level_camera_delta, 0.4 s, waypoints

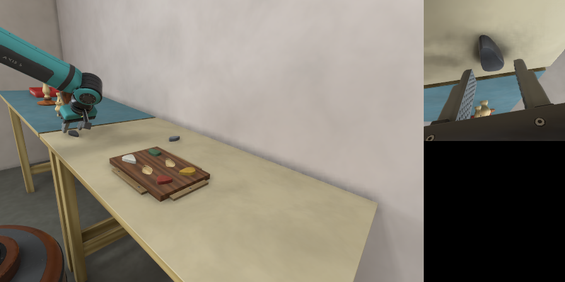R -520 299 834, -53 76 36, -56 0 -83, 46. Camera 327, 3 34 94, 100 -9 0

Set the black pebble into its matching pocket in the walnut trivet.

R496506502500500500500
